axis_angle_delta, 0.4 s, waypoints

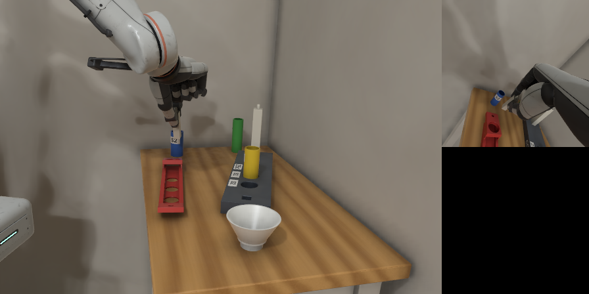R 387 444 132, 2 46 -89, 4 89 46, 2, tips 21 48 176, 23 81 178, 9 63 90, -14 59 80, -31 59 73. Camera 597 -385 313, -11 95 -29, 99 13 4

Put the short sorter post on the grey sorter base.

position: 7.1 -7.8 -0.8; rotation: -0.38 0.17 0.91 0.9; gripper: 0.0; thumb: 0.1 1.0 -0.3; index: 0.1 -0.7 -0.2; middle: 0.0 0.1 -0.1; ring: 0.0 0.1 -0.1; little: 0.1 0.0 0.0
